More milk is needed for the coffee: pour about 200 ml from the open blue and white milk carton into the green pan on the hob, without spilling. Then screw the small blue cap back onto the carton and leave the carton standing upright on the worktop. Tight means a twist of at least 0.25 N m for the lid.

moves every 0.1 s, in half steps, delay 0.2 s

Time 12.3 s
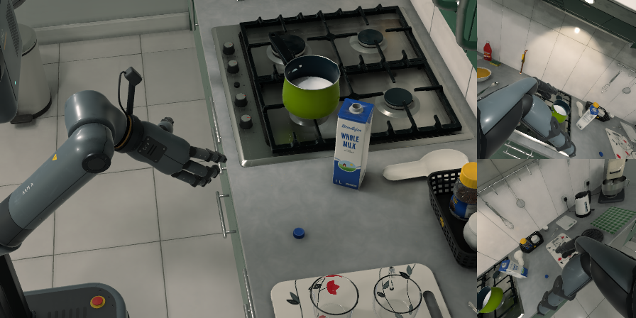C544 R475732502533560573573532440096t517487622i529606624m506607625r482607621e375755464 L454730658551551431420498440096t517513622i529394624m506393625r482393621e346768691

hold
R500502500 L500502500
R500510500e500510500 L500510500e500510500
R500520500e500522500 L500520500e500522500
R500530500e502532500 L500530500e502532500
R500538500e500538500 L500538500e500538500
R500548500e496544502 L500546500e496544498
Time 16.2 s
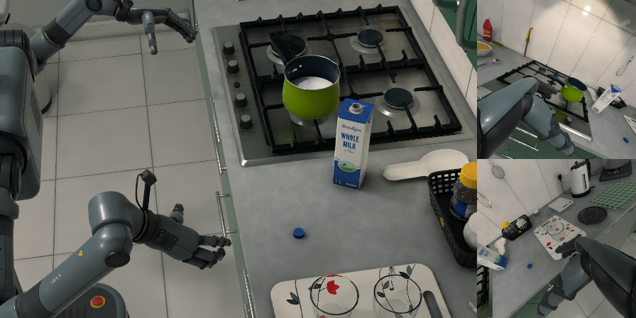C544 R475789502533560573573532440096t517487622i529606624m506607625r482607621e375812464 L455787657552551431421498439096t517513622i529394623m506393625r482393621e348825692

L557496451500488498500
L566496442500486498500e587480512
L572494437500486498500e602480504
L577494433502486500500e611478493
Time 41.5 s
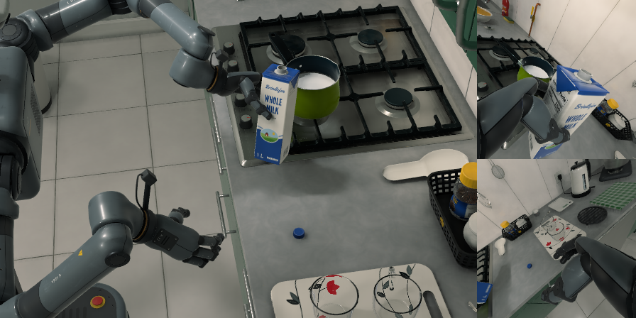C544 R475789502533560573573532440065t517505624i527587625m506586625r484585621e375812464 L513792590570549448450482415062t515493624i527415625m506415625r484416621e426760668

Rt500503500i500496500m500495500r500496500 L474560461515504491500
Rt500503500i500495500 L482552476509502495500
Rt500503500 L491540489
Rt500504500 L496528498502500498500
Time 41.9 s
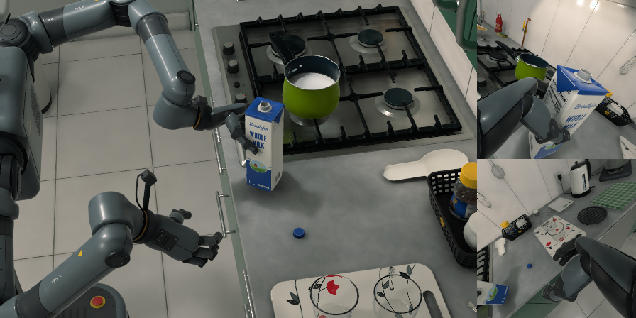C544 R475789502533560573573532440055t517510624i527582625m506580625r484580621e375812464 L507805579573550453447498415062t516493624i527415625m506415625r484416621e430764660

Rt500504500 L500516500
Rt500504500i500497500m500498500 L498508500
Rt500501500i500500499m500499500 L498506500500500502500
Ri500501500m500501500
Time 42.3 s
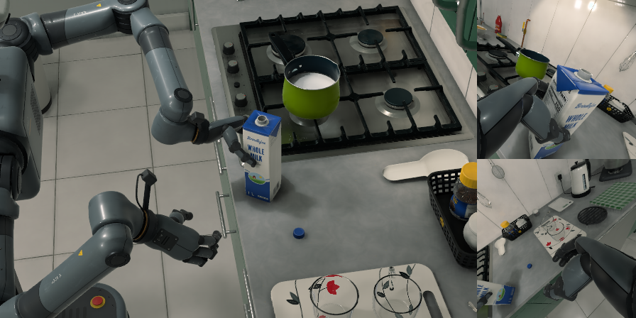C544 R475789502533560573573532440048t517514624i526578625m506579625r484580621e375812464 L507810578574549454447500415062t516493624i527415625m506415625r484416621e430766659

Rm500501500
hold
Lt501470496
L498506502
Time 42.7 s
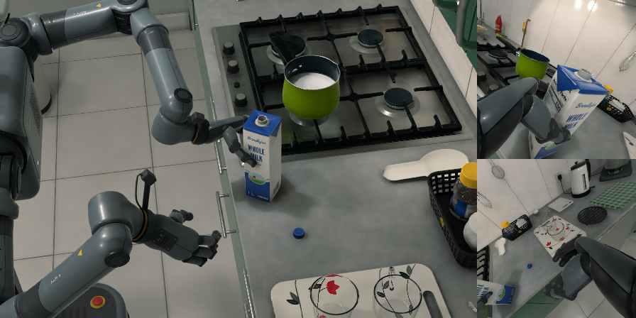C544 R475789502533560573573532440049t517514624i526579625m506579625r484580621e375812464 L507810578573550454447500415062t517493624i527415625m506415625r484416621e430766659

hold
R502498504502500500500
R503496514508498501500
R504492524516496502500e508498499
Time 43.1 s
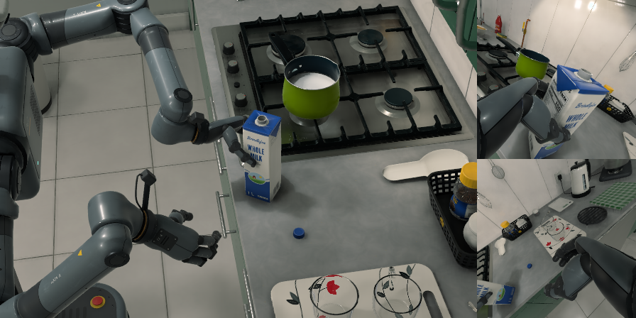C544 R475789502533560573573532440049t517514624i526579625m506579625r484580621e375812464 L507810578573550454447500415062t516493624i527415625m506415625r484416621e430766659

R505488537524496504500e510496499
R505482549531496507500e516496500 L498506500
R506476559541494510500e520496500
R506470565549492515500e524496500
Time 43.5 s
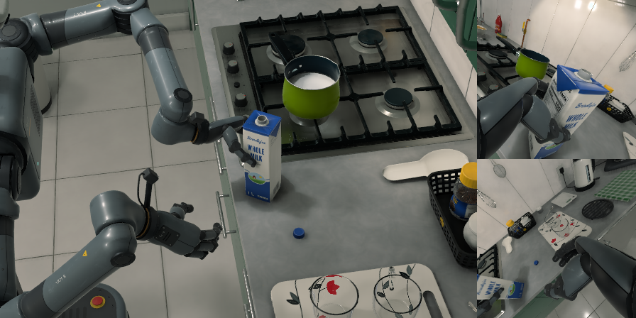C544 R475787509530550581574542447049t517514624i526579625m506579625r484580621e378812464 L507810578573550454447500415062t516493624i527415625m506415625r484416621e430766659

R505462571554492519500e526494500
R505456573562492526500e528492501
R505450569567494533500e530492501
R506444565572494543500e532492501 Lt500471496
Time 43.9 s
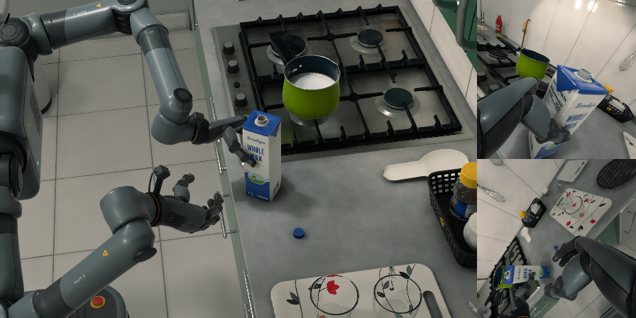C544 R476778524521520596569567471049t517514624i526579625m506579625r484580621e384810464 L507810578573550454447500415062t516493624i527415625m506415625r484416621e430765659

R511442557575492553500e534488501
R517440550577492562500e536486503
R526440539578492572500e536486503
R535444529577492582500e538486506
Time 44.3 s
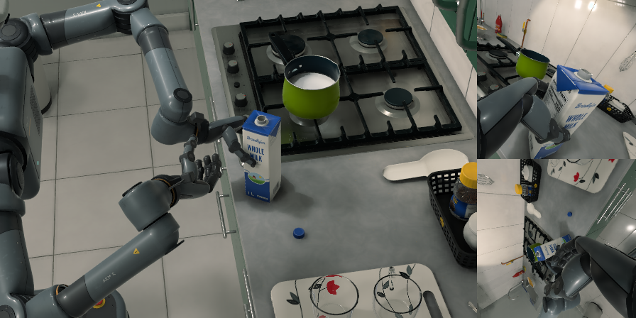C544 R477765537517474595540590517049t517514624i526579625m506579625r484580621e391807464 L507810578573550454447500415062t516493624i527415625m506415625r484416621e430766659

R546452520574492589500e536482505
R561458514573492593500e534476503
R573464513573496593500e536478505
R583468512572502591500e533480507
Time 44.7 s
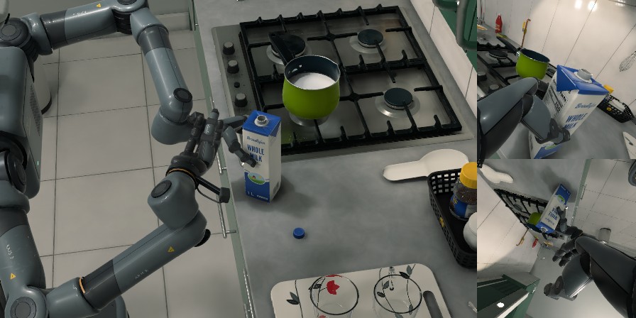C544 R487752542541444572483573566049t517514624i526579625m506579625r484580621e399802465 L507810578573550454447500415062t516493624i527415625m506415625r484416621e430766659

R590470507570510587500e531478507
R593476493564518582500e524474502
R591488476560522582500e518472500
R586504464556524584500e514472499
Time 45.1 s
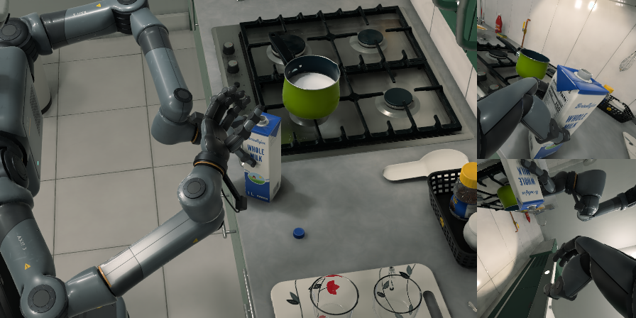C544 R509745542582458538458500591049t517514624i526579625m506579625r484580621e406797466 L507810578573550454447500415062t516493624i527415625m506415625r484416621e430766659

R576524459554524586500e508472497
R562542464550522585500
R549560473546520585500
R532570479540520582500e506474499
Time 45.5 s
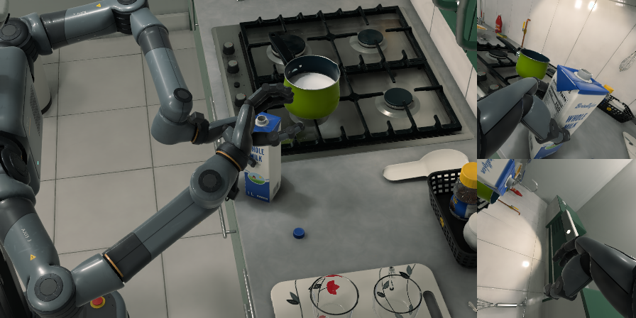C544 R525749535599500517485451586049t517514624i526579625m506579625r484580621e409790466 L507810578573550454447500415062t516493624i527415625m506415625r484416621e430766659

R515578485535520580500e504476498
R501582494529518577500e504476498
R488580499525516571500e504476498
R478574500520514564500e502478498
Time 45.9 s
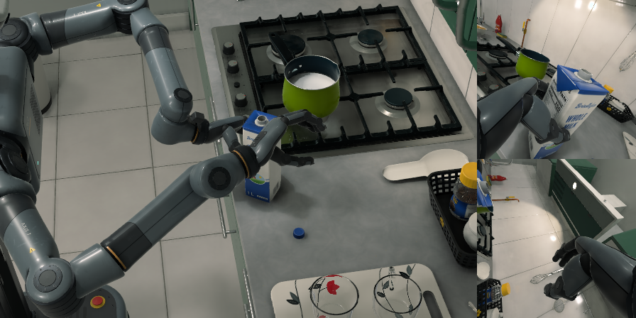C544 R530767530584553511533434567049t517514624i526579625m506579625r484580621e410785465 L507810578573550454447500415062t516493624i527415625m506415625r484416621e430766659

R472564501517512558500e500480498
R470556503513510551500e500478498
R469546505510508543500
R472536503507508535500
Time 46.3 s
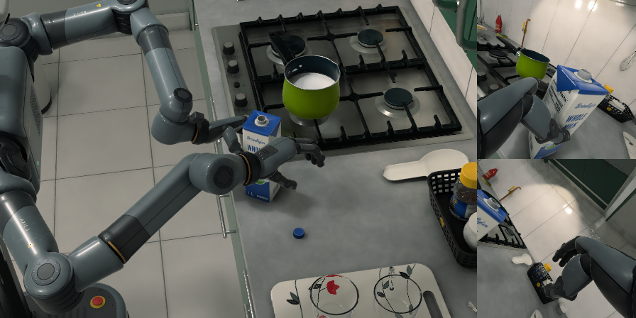C544 R524783531553584515567448553049t517514624i526579625m506579625r484580621e410780465 L507810578573550454447500415062t516493624i527415625m506415625r484416621e430765659

R476530502503506528500
R484518502502504518500
R492508503501502510500
hold
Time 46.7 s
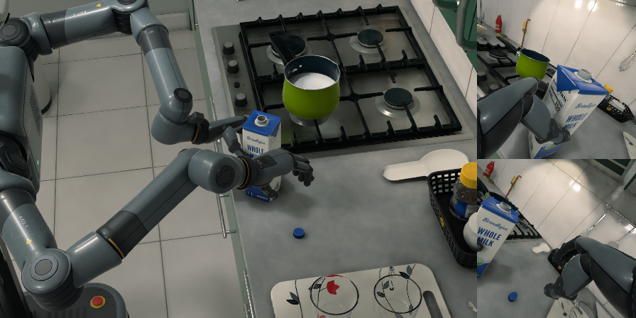C544 R518791531532593517580464548049t517514624i526579625m506579625r484580621e410779465 L507810578573550454447500415062t516493624i527415625m506415625r484416621e430765659

R500500500
hold
hold
R506514505500500504500
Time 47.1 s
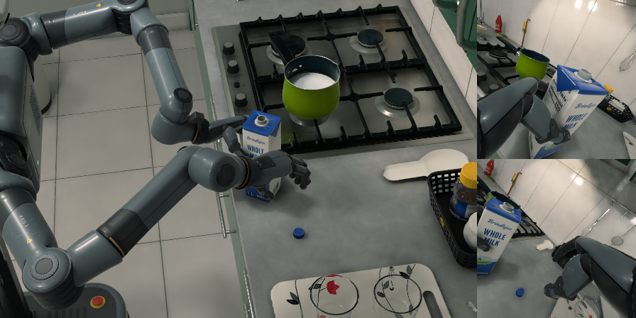C544 R517792532530594517581466547049t517514624i526579625m506579625r484580621e410779465 L507810578573550454447500415062t516493624i527415625m506415625r484416621e430765659

R509530509497500508500
R517552516493500513500
R524570522488500517500
R528582527486500521500
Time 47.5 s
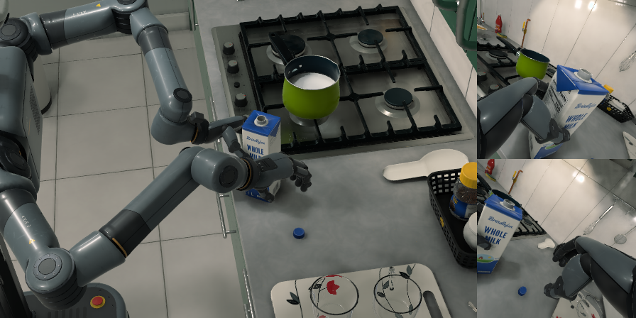C544 R518796533526595515583470547049t517514624i526579625m506579625r484580621e414781467 L506810578573550454447500415062t516493624i527415625m506415625r484416621e430765659

R530586527486500523500
R528586527488500523500
R524580524488500519500
R518558518491500513500
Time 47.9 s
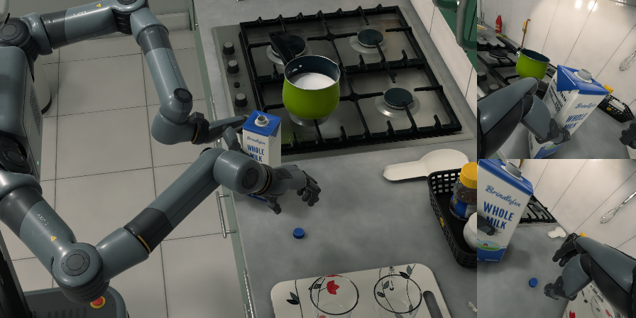C544 R523814538510599506586489550049t517514624i526579625m506579625r484580621e425787477 L507810578573550454447500415062t516493624i527415625m506415625r484416621e430765659

R511538511493500509500
R505518507
hold
hold
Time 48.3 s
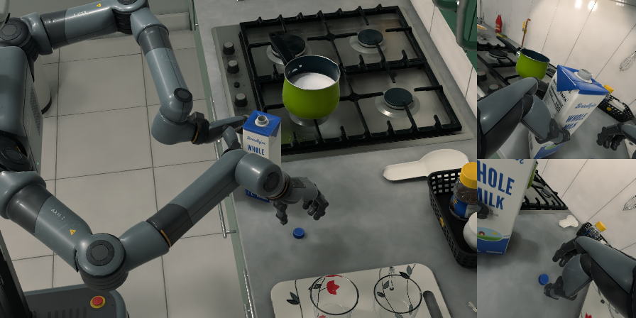C544 R526825541500600500587500550049t517514624i526579625m506579625r484580621e430790483 L507810578573550454447500415062t516493624i527415625m506415625r484416621e430765659

hold
R502508498
R504518498t500501500r500499500
R504532498i500499500m500499500
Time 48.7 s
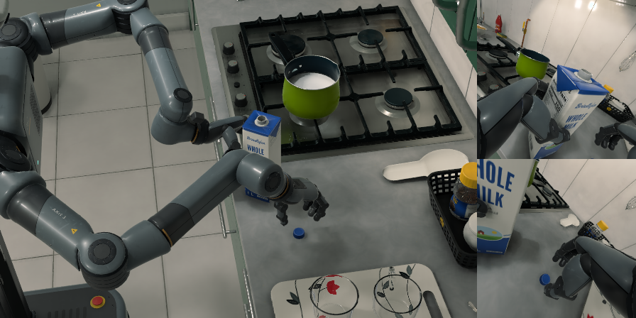C544 R526826541500600500587500550049t517514624i526579625m506579625r484580621e430790483 L507810578573550454447500415062t516493624i527415625m506415625r484416621e430765659

R504540498t500502500i500498500r500498500
R504542500t500504500
R504538500t500502500i500498500m500499500
R500534500t500504500i500498500m500498500r500499500
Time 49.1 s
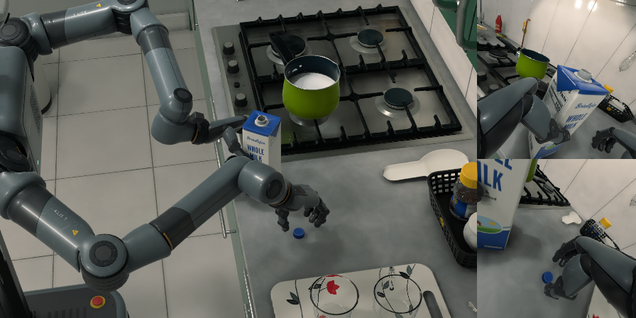C544 R527833541500600500587500550047t517515624i526578625m506578625r485578621e429793484 L507810578573550454447500415062t516493624i527415625m506415625r484416621e430765659

R500526500t500499500i500499500m500499500e496504498
R500516500
R500510500
R500510500 Lt499471496
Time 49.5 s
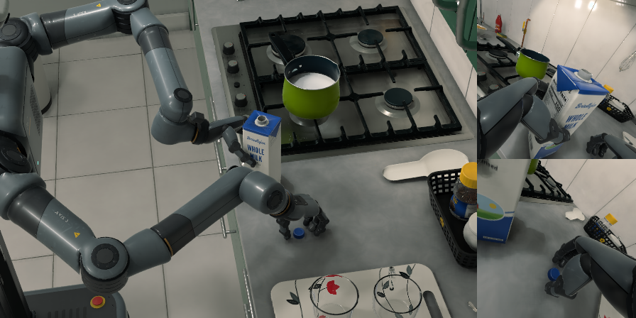C544 R528839541500600500587500550042t517518624i526576625m506577625r485577621e429795484 L506810578573550454447500415062t516493624i527415625m506415625r484416621e430766659

hold
hold
Rt500505500i499494500m500494500r501494500
Rt500511500i499488500m500489500r501489500
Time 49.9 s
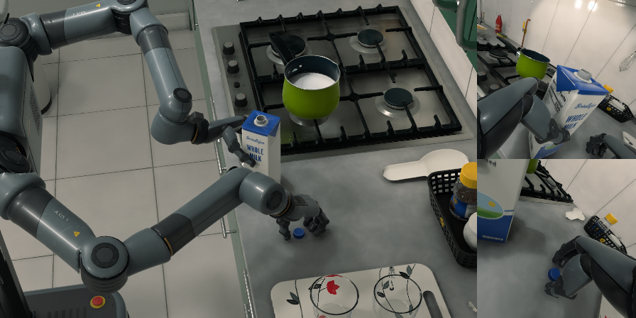C544 R528839541500600500587500550043t517517624i526576625m506577625r485577621e429795484 L506810578573549453447500415062t515493624i527415625m506415625r484416621e430766659

Rt500512500i499487500m500488500r501488500
Rt500513500m500489500r501489500
Rt500507500i499494500m500495500r501494500
Rt500504499m500499500
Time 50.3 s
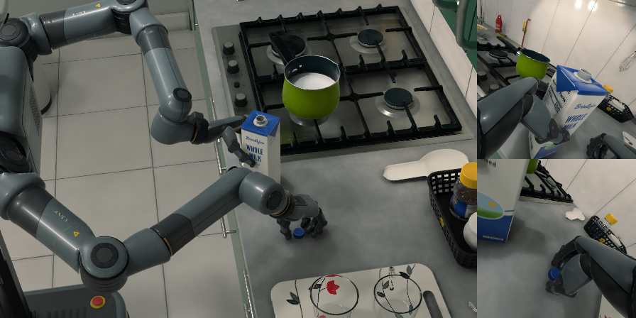C544 R527839541500600500587500550026t517523624i525565625m506566625r486566621e429795484 L506810578573549453447500415062t515493624i527415625m506415625r484416621e430766659

Rt501513496i500494498m500498498r500495500
Rt502522493i499491496m500495497
R502504500t502524493i499490496m500494498 Lt501470496r500504499
R502494500t503524493i499488496m500493498
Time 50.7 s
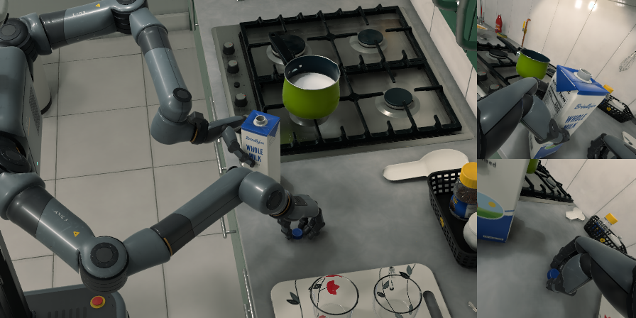C544 R527839541500600500587500550021t516526624i525562625m506564624r486559621e429795484 L506810578573549453447499415062t515493624i527415625m506415625r484416621e430766659

R502476500t503525491i499487495m500491496
R500458500t503517495i499490497m500492497
R500452500t503515496i499491497
R500462500
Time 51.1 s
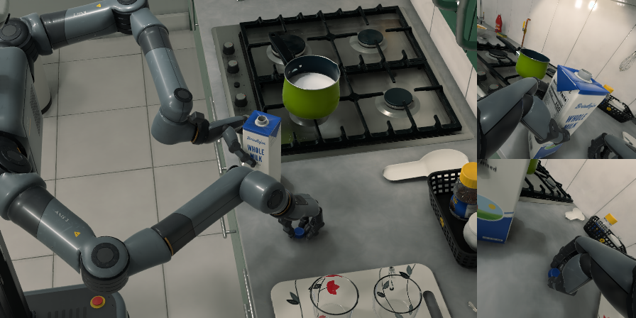C544 R528836541500600500587500550018t516529623i525562624m506565625r487557621e429793484 L507810578573550453447499415062t515493624i527415625m506415625r484416621e430766659

R502478500t502515496
R502492500t502514496i499492497m500493497
hold
hold
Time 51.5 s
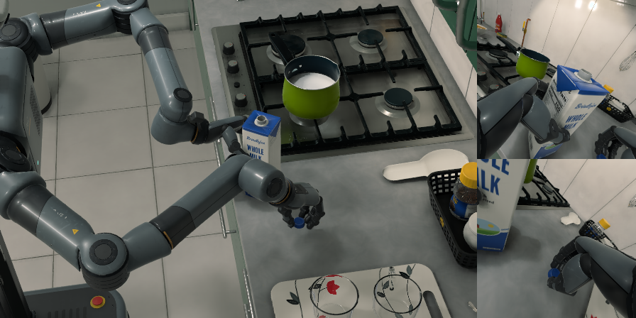C544 R528829541500600500587500550019t517528624i525562624m506564625r487557621e430791484 L507810578573549453447499415062t515493624i527415625m506415625r484416621e430766659

R500494500500496500500
R500486500500490500500t502516496i499492498
R500474500500482500500
R500464500500476500500
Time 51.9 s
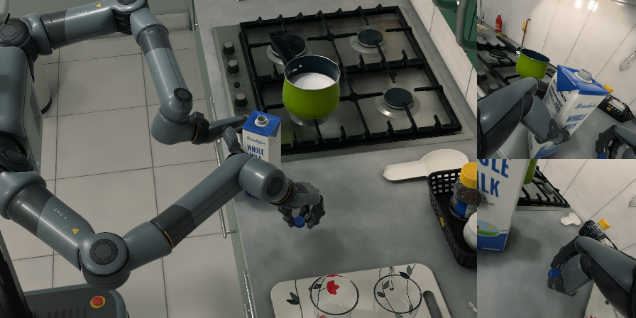C544 R528828541500600500586500552019t517527624i525562624m506564624r487557621e430790484 L507810578573550453447499415062t515493624i527415625m506415625r484416621e430766659

R502452500500468500500
R502448500500464502500
R502444500500462502500
R500444500500462500500t502518494i499490496m500492497
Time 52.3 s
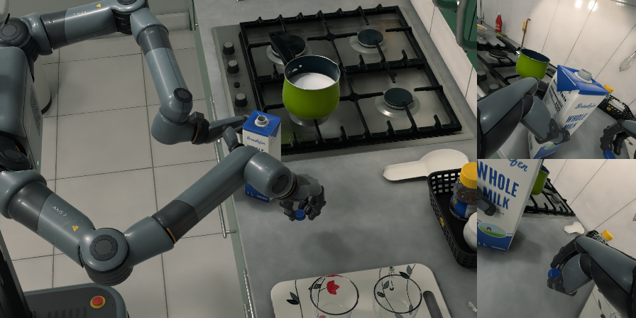C544 R528819541500600500573500568019t517528624i525562625m506564624r487557621e433786486 L507810578573550453447499415062t515493624i527415625m506415625r484416621e430766659

R500444500500462500500t503520494i499489496
R500444500500462500500t503521493i499488496
R502442500500462502500t503522493m500491497
R502444502500464502500
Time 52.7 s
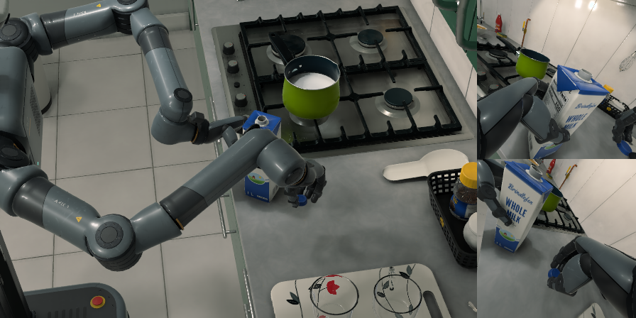C544 R528807541500600500551500586019t517528623i525561624m506564624r487557621e437780491 L507810578573550453447499415062t515493624i527415625m506415625r484416621e430766659

R497444506500464500500
R493444513498462500500
R488442525498462500500
R485442535498462502500t503520494
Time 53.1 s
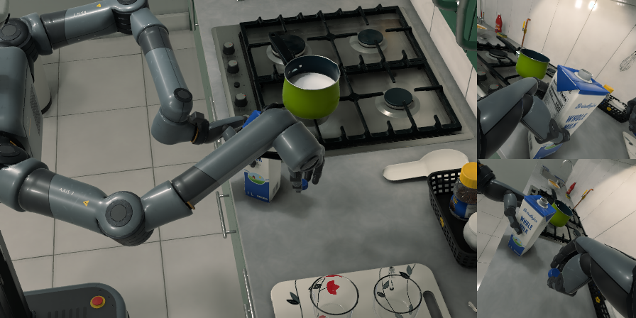C544 R527795542500600501526499597018t516528623i525562625m506564625r487557621e443772501 L507810578573550453447499415062t515493624i527415625m506415625r484416621e430766659

R480442544500462502500t502517495i499490496m500492496
R475442550500462500500t502514496i499492497m500492497
R475446552498464500500t502513496m500493497
R473454556498464502500t502515496
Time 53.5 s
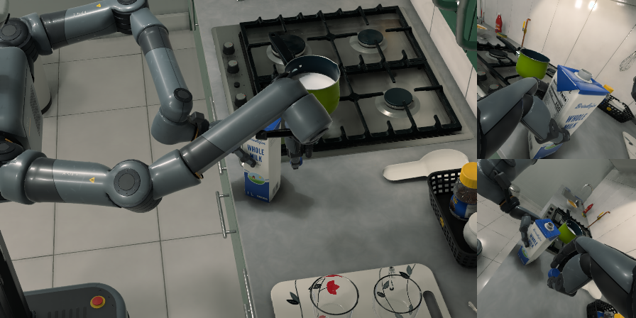C544 R523783550500600501497499600019t516528623i525561624m506564624r487557621e446762514 L507810578573550453447499415062t515493624i527415625m506415625r484416621e430766659

R470468563500464502500t502516496
R465482569500464500500t502517495i499491497m500492497
R465498567500468500500
R468510563500474500500t502518495
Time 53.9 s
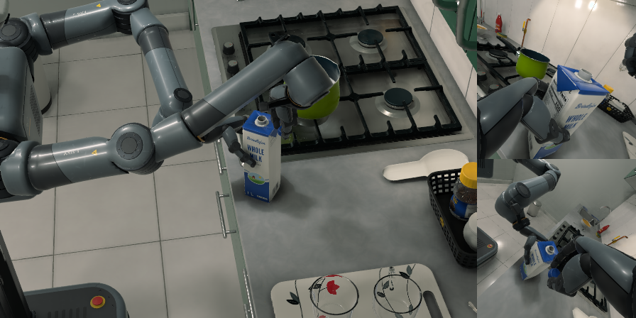C544 R517774562500600500470500595019t516527623i525561624m506564624r487557621e446755528 L506810578573549453447499415062t515493624i527415625m506415625r484416621e430766659

R475518552500482500500e506520503
R480518540500490500500e505516492
R488516525t503519495i499490497
R493510511t503517495i499491497
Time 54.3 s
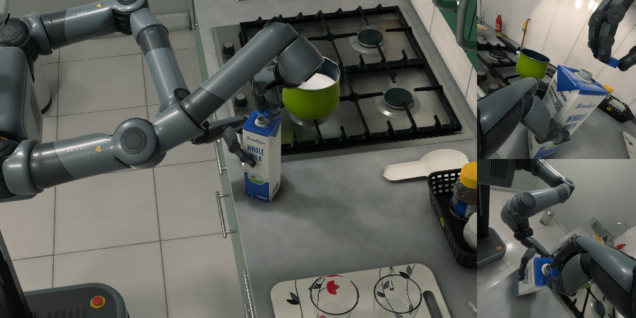C544 R510776575501600500454501589019t516528623i525561624m506564624r487557621e447758529 L507810578573550453447499415062t515493624i527415625m506415625r484416621e430766659

R500504504 Lt502470496r500504500
R500502502
hold
hold
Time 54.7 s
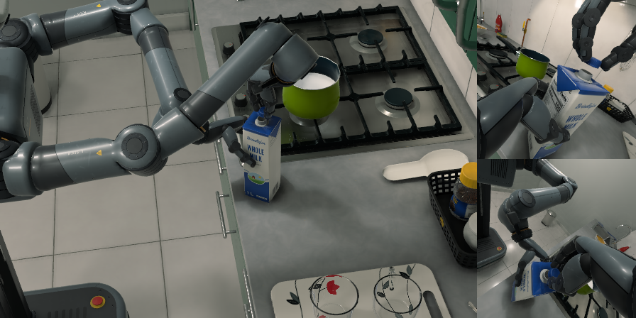C544 R509778577500600500453500588019t517528623i525562624m506564624r487557621e447760528 L507810578573550453447499415062t515493624i527415625m506415625r484416621e430766659

hold
R498504498
R494508495
R492510495
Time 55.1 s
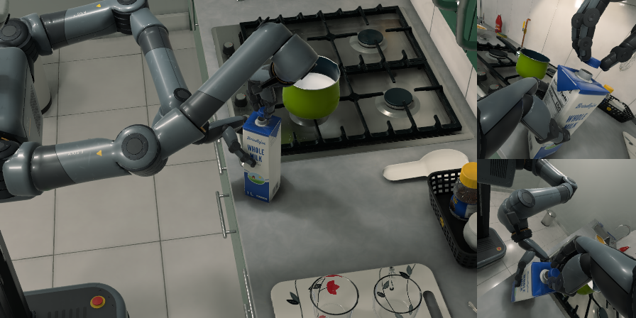C544 R509778577500600500453500588019t517528623i525562624m506564624r487557621e447761527 L507810578573550454447500415062t516493624i527415625m506415625r484416621e430766659

R492508495
R494506497
hold
hold
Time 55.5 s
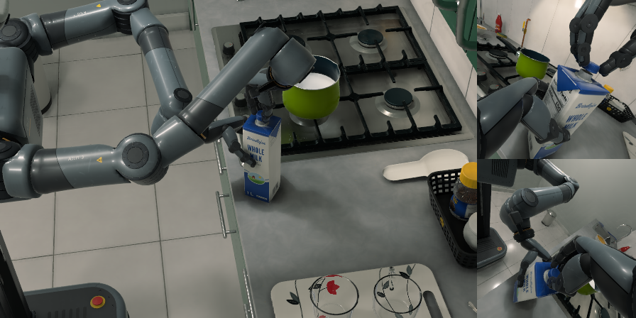C544 R507780576500600500453500588019t517528623i525562624m506564624r487557621e447763523 L507810578573550454447500415062t516493624i527415625m506415625r484416621e430766659

hold
hold
hold
hold
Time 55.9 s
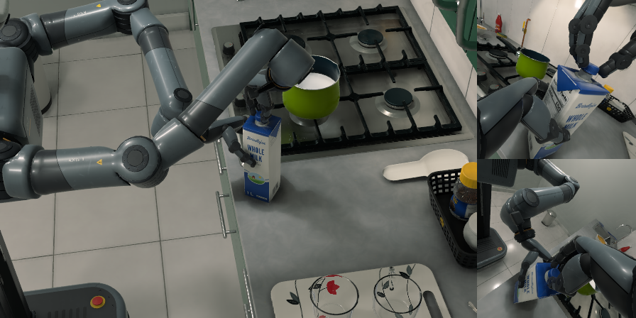C544 R507780576500600500453500588019t517528623i525562624m506564624r487557621e447764523 L507810578573550454447500415062t516493624i527415625m506415625r484416621e430766659

R502504498
R500506498t502516496
R500510500
R500510500
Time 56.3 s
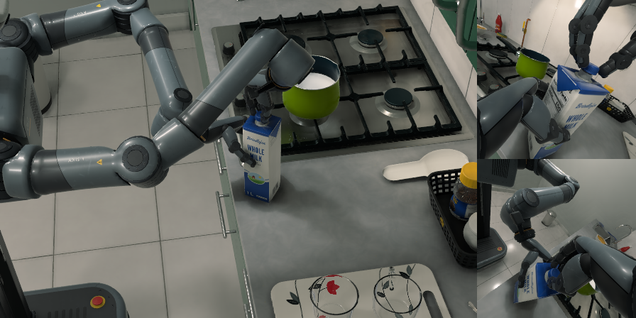C544 R507780576500600500453500588019t517528623i525562624m506564624r487557621e447764523 L506810578573550454447500415062t516493624i527415625m506415625r484416621e430766659

Rt502518495
Rt502521494i499490497m500492497
Rt502519495i499491498
Rt502516496i499492498m500492497 Lt500470496
